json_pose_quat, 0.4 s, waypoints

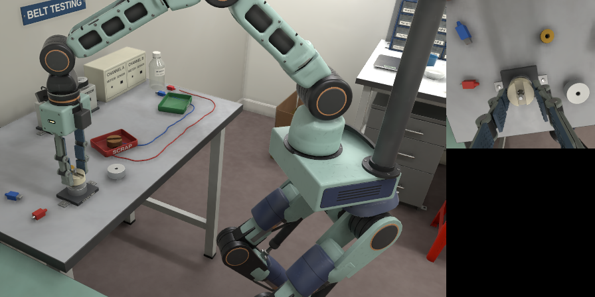R 613 -69 68, 0 0 -100, -62 -78 0, 42. Base. Camera 576 816 659, -30 -80 -52, -95 31 6
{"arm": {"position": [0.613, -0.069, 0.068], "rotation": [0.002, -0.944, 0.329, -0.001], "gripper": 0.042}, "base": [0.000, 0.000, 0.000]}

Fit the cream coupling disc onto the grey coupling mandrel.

{"arm": {"position": [0.613, -0.070, 0.057], "gripper": 0.038}, "base": [-0.001, 0.000, 0.000]}
